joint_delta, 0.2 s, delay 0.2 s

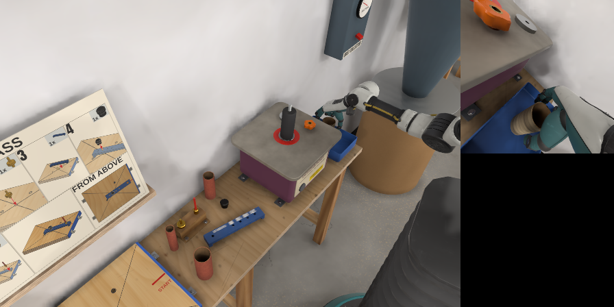R joints 22 32 63 39 -53 -17, 526 -487 97, 0 0 -100, 100 0 0, 66, tips 14 6 124, 24 87 126, 6 87 125, -10 40 65, -22 40 57. Torso joints 453. Base. Camera 242 673 1099, 39 -58 -72, -84 -54 -2

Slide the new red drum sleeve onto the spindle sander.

R485524573500452545499t500500500i500500500m500500500r500500501l500500502 B500500500
